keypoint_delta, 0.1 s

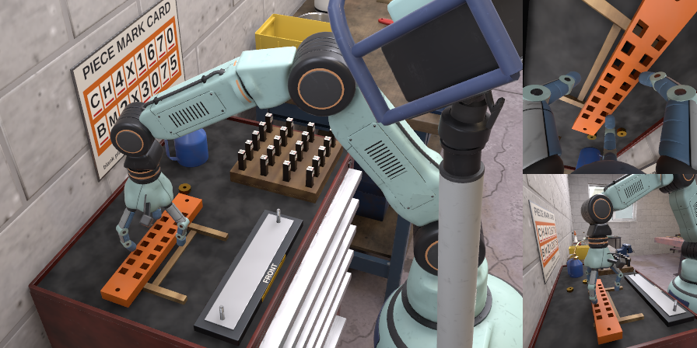R -229 871 880, 1 100 -1, -92 1 40, 93, tips 0 -55 147, 47 27 146, -48 28 147. Base. Camera 933, -1 64 77, 100 2 0

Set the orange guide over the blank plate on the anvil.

R485505505501501499493499503t500500500i500500500m500500500
